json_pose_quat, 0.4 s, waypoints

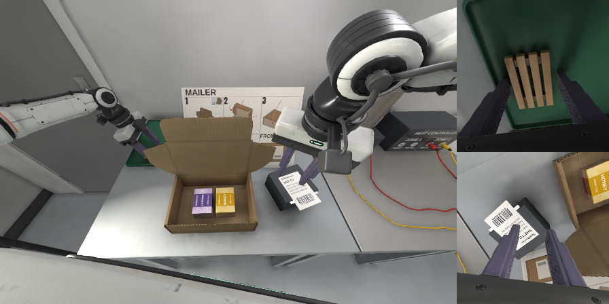R 366 -109 1062, 13 -5 -99, 35 94 0, 40. L 522 375 883, 5 -30 -95, 98 18 0, 72. Base. Head 9 49. Camera 147 12 1370, 65 10 -75, 15 -99 0
{"right": {"position": [0.366, -0.109, 1.062], "rotation": [0.070, 0.175, 0.982, -0.012], "gripper": 0.040}, "left": {"position": [0.522, 0.375, 0.883], "rotation": [0.119, 0.634, 0.758, -0.101], "gripper": 0.072}, "base": [0.000, 0.000, 0.000], "head": [0.150, 0.852]}

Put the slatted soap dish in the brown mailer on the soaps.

{"left": {"position": [0.522, 0.375, 0.885], "gripper": 0.050}}
